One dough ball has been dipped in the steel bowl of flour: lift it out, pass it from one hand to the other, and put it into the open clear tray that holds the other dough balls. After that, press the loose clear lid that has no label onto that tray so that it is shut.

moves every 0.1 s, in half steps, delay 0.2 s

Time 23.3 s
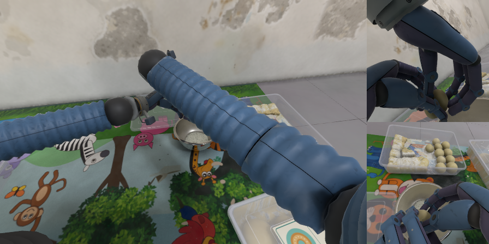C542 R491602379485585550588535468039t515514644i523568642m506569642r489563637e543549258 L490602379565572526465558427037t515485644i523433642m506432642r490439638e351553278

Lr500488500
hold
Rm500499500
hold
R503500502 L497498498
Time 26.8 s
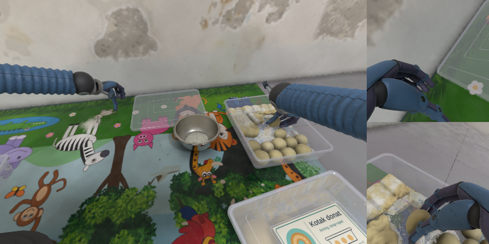C542 R591635394487594533598509515039t515515644i523568642m506569642r490563637e568526264 L409626428505598520478521405062t515497643i523421642m506420643r490420638e332520313

hold
R500500500 L500504500
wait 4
Ri499500500r500501500
Rt500495500i500505500m500504500r500508501
Rt500488499i500512500m500511500r500516501
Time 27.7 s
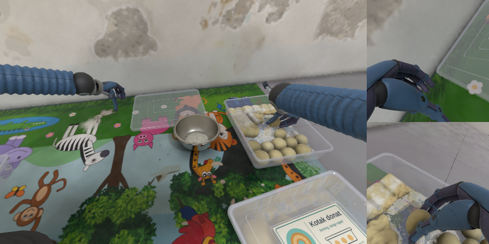C542 R591635394487594533599509515039t515515644i523568642m506569642r490563637e568526264 L409627428505598520478521405062t515497643i523421642m506420643r490420638e333521313

Rt500486498i500514500m500513500r500519500
hold
hold
hold
Rm500501500
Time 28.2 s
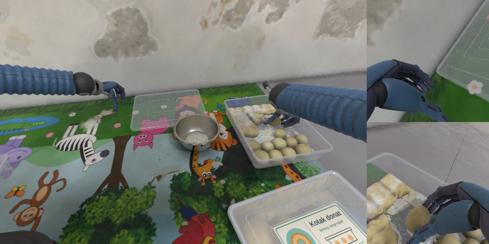C542 R590635394487594533599509515066t515502643i523583642m506582642r489583638e568526264 L409627428505598520478521405062t515497643i523421642m506420643r490420638e333521313

R498488499e509488501
R498460496
R496434495
R495428493
R494426494
R495426493e541454482
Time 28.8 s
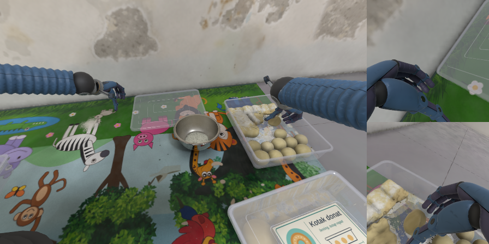C542 R590627393487594533599508515067t515501643i523583642m506583642r489584638e572522261 L409627428505598521478521405062t515497643i523421642m506420643r490420638e333520313

R496436495
R498466496
hold
hold
hold
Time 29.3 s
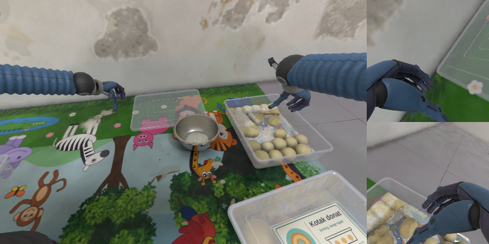C542 R589611391487594533599508515067t515501643i523583642m506583642r489584638e581512257 L409627428505598521478521405062t515497643i523421642m506420643r490420638e333520312

hold
hold
R480498507497500501500t500496499i500502500m500502500r500502500
R454496515495500501500t500493499i500506500m500506500r500506500
R426496524493500500500t500490499i500509500m500509500r500509500
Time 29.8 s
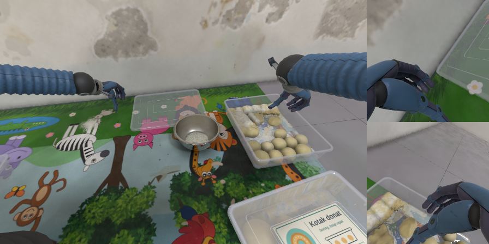C542 R589611391487594533599509515067t515501643i523583642m506583642r489584638e581512257 L409627428505598520478521405062t515497643i523421642m506420643r490420638e333520313

R409498528492500502500t500490502i500510500m500510500r500510500e466530534
R400496532492498502500t500487499i500510500m500511500r500511500e462530541 L500502500
R397496533490498501500t500488498i500511500m500511500r500511500e459530543
R399496531490500501500t500488497i500511500m500511500r500511500e452532546
R400498532490500501500t500491497i500511500m500510500r500510500e449532547
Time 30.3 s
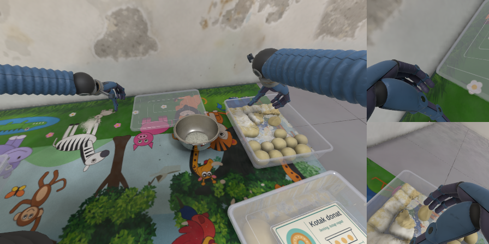C542 R569610397485595527598511515092t515488644i523595642m506596642r489596638e574519264 L409627428505598520478521405062t515497643i523421642m506420643r490420638e333521313

R400496532490500501500t500492498i500508500m500508500r500508500e447530548
R399498531490500501500e446528549
R399496531492500502500e443524550
R400496532492500502500e440522551
R400496532490500501500
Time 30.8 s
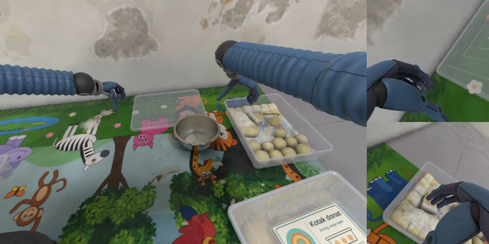C542 R542610406484597518598514513116t515473639i523611643m506610642r489611638e560527277 L409627428505598520478521405062t515497643i523421642m506420643r490420638e333521313

R401500530490500501500
R409512528492500502500
R423528525492500502500
R441556519e441516533
R458576513
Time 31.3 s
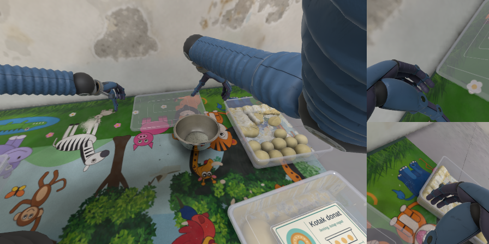C542 R516610414482598511598517512116t515473639i523611643m506611642r489612638e543533291 L409627428505598520478521405062t515497643i523421642m506420643r490420638e333520312

R474572508
R482554503
R492528502
hold
hold
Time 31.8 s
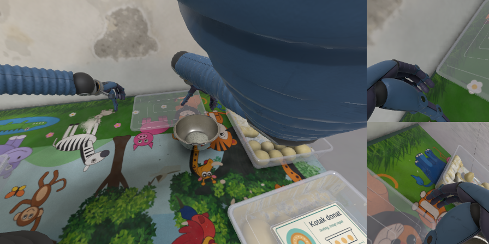C542 R506626417481598508598518512116t515473639i523611643m506611642r489612638e529537297 L409627428505598520478521405062t515497643i523421642m506420643r490420638e333521313

R500500500
hold
Lt510495501i500492500m500497500
Lt543471497i501475500m500482504r499491502
Lt563440480i503442487m500451502r498472504
Lt552417457i503438477m499424484r495446493
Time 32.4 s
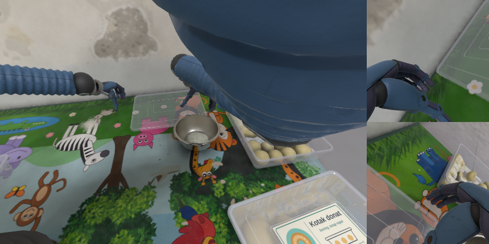C542 R505628417481598508598518512116t515473639i523611643m506611642r489612638e528538297 L409627428505598520478521405063t522495644i523416643m506418643r490419638e333521312

Lt508415446i502456476m498436477r493432474
Lt486444461i500481486m498461475r495456478
Lt490478483i500490490m499487489r498483488
Lt495496499i501497497m500501500r500498498
Lt494506510i502509508m500547526r501518512
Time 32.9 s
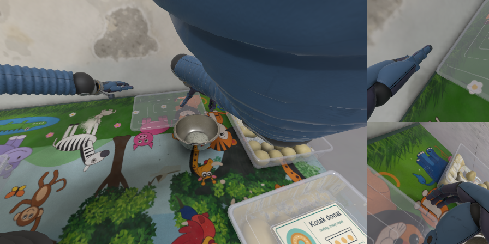C542 R505627417481598508598518512116t515473639i523611643m506611642r489612638e529538297 L409627428505598520478521405032t572386587i526346618m504332622r482344619e333520313

Lt484512518i503523519m501614513r504577521
Lt474518518i503529521m501629455r508622481
Lt470515511i502521514m501582421r508600430
Lt479511504
Lt492512501
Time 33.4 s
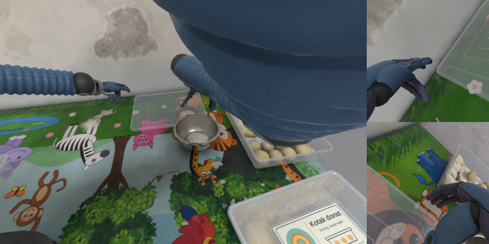C542 R505628417481598508598518512116t515473639i523611643m506611642r489612638e529538297 L409627428505598520478521405000t550396605i530369635m505465610r489453623e333521313

Lm500500497r500499493
Lt497511495i500508504m500500498r500500497
Lr500500497
Lt498504499i499506502
Lr500499498
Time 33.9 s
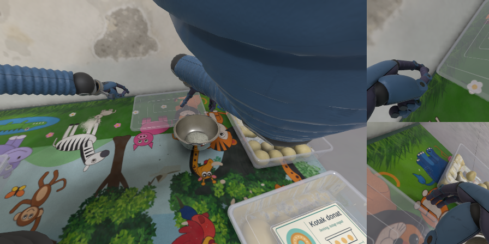C542 R505628417481598508598518512116t515473639i523611643m506611642r489612638e529538297 L409627428505598520478521405000t536407608i530378641m505470569r492473565e333521313

Lr500499498
hold
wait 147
R500508500 L500512500
R501516498 L502528501498498499500
R499526497500498500500 L503546499497500501500
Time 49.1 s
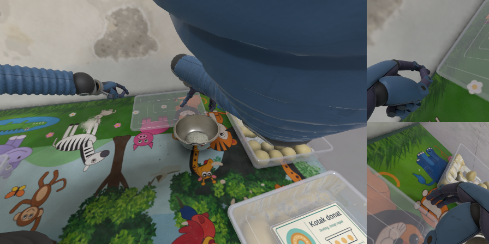C542 R506628417481598508598518512116t515473639i523611643m506611642r489612638e529538297 L409627428505598521478521405000t535410607i529382642m505470568r492472562e333521313

R499530497 L502552501
R499526497 L503552502
R501520498 L503548502
R501512498 L502534501499498502500
R500508500 L500518500
